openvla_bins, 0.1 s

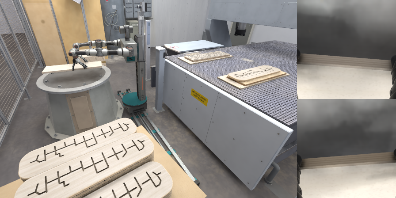R -996 -525 2256, 5 87 49, 96 -18 22, 126, tips 0 -75 145, 23 103 129, 0 75 146, -23 103 129. L -931 -404 2067, 2 81 59, -96 18 -21, 126, tips 0 75 146, 23 -103 129, 0 -73 147, -23 -102 129. Base. Camera 1679, 0 -85 -53

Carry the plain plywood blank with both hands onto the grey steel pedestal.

128 128 128 128 128 128 255 128 128 128 128 128 128 128 128 128 128 128 128 128 128 128 128 128 128 255 128 129 127 128 128 128 128 128 128 128 128 128 130 118 128
